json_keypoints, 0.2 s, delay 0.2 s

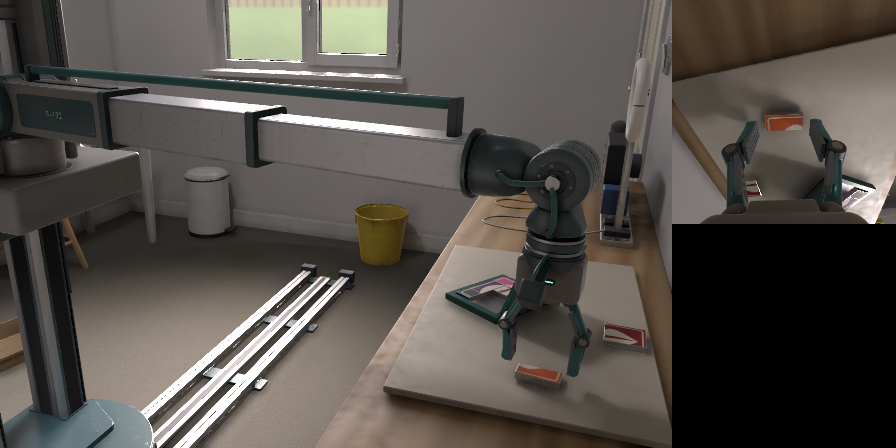R 1063 -191 44, 0 0 -100, -99 12 0, 64. Base. Camera 1078 -902 440, -35 88 -32, 93 37 0
{"arm": {"points": [1062.8, -190.8, 163.9, 1104.8, -195.7, 43.9, 1020.9, -185.5, 43.9]}, "base": [0.0, 0.0, 0.000]}

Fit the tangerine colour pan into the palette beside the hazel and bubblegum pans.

{"arm": {"points": [1061.8, -188.2, 149.9, 1103.8, -193.1, 29.9, 1019.9, -182.9, 29.9]}, "base": [0.0, 0.2, 0.000]}
